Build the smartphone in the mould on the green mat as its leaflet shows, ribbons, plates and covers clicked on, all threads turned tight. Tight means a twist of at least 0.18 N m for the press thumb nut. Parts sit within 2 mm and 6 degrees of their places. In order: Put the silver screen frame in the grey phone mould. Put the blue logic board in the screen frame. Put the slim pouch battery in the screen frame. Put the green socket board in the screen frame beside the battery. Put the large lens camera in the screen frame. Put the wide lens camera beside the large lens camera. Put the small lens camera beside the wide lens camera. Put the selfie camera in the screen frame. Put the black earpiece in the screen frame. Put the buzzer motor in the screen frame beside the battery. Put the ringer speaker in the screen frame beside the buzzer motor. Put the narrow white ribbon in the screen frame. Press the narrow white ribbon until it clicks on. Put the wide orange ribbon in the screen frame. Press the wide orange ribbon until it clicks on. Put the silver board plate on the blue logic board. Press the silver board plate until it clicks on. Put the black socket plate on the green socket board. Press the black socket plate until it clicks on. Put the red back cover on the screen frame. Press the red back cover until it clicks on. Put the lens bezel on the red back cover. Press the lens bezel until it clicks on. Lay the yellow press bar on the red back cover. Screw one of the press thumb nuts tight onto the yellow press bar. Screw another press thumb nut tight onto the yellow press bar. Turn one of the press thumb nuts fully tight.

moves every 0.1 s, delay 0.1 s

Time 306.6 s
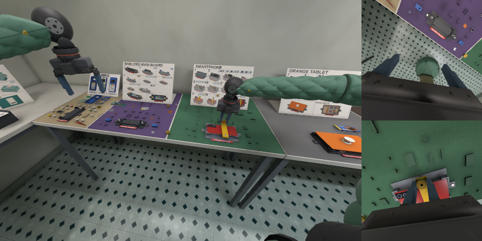C538 R566611392500600500594500466025e670535322 L405554368500600500598500518110e322526278

R500498499500548500500
R500498499500553500500e496497505
R500498499500554500500
R500498499500554500500e496497505
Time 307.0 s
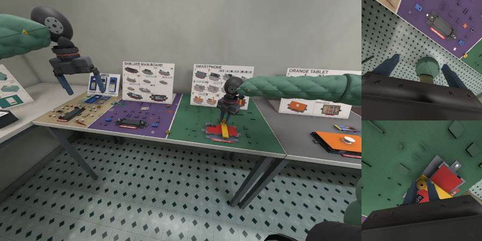C538 R566611392500600500557500418025e670535322 L405554368500600500598500518110e322526278

R500498499500553500500
R500498499500553500500e496498505
R500498499500554500500
R500498499500555500500e496497505
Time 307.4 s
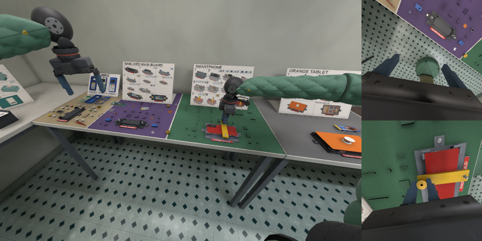C538 R566611392500600500471500404025e669534322 L405554368500600500598500518110e322526278

R500498498500555500500
R500498498500554500500e497497504
R500498498500553500500
R500498498500554500500e497497504
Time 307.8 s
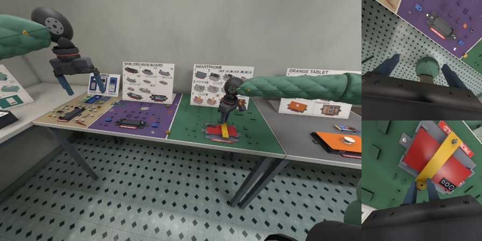C538 R566612392500600500411500455025e669533322 L405555368500600500598500518110e322526277

R500498498500553500500
R500498498500554500500e496498505
R500498498500555500500
R500498498499553500500e496497505
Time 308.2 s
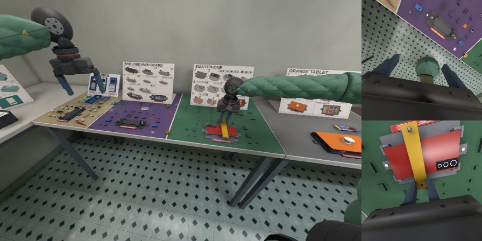C538 R566612392500600501406500534025e669533322 L405555368500600500598500518110e322526277

R500498498500553501500
R500498498500554500500e494496506
R500498498499554500500
R500498499499552500500e495497506
